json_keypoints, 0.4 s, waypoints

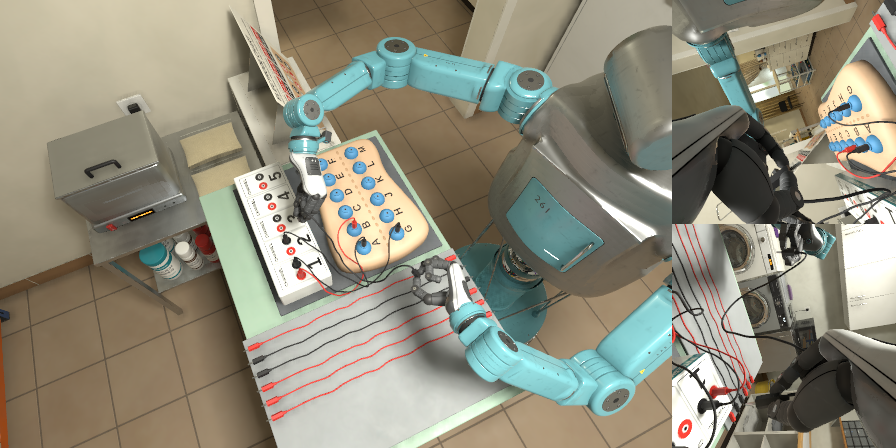R 609 -325 1096, 58 15 -80, 6 97 22, 0, tips 11 36 124, 19 55 126, 7 45 63. L 491 -73 1104, 42 -79 -46, 86 51 -9, 1, tips 17 -34 107, 19 -55 108, 6 -45 63. Base. Camera 757 87 1896, -22 -39 -89, -83 56 -3
{"right": {"points": [539.7, -342.7, 1191.9, 608.4, -334.5, 1093.3, 609.5, -315.0, 1097.7], "thumb": [11.4, 35.7, 123.9], "index": [19.0, 55.2, 125.9], "middle": [6.8, 45.1, 62.8]}, "left": {"points": [440.6, 21.5, 1158.6, 499.9, -67.4, 1103.0, 481.6, -78.3, 1104.9], "thumb": [17.4, -33.9, 107.1], "index": [18.7, -55.3, 107.7], "middle": [6.3, -45.3, 62.8]}, "base": [0.0, 0.0, 0.000]}

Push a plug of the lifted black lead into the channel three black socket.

{"right": {"points": [499.2, -187.8, 1192.5, 568.7, -185.9, 1094.1, 569.3, -165.9, 1097.0], "thumb": [17.2, 57.3, 116.1], "index": [19.8, 33.0, 115.6], "middle": [6.8, 45.2, 62.8]}, "left": {"points": [435.0, 32.8, 1184.9, 497.9, -52.7, 1128.1, 481.3, -63.6, 1129.7], "thumb": [17.0, -45.9, 101.1], "index": [21.7, -42.1, 98.4], "middle": [6.3, -45.3, 62.7]}}
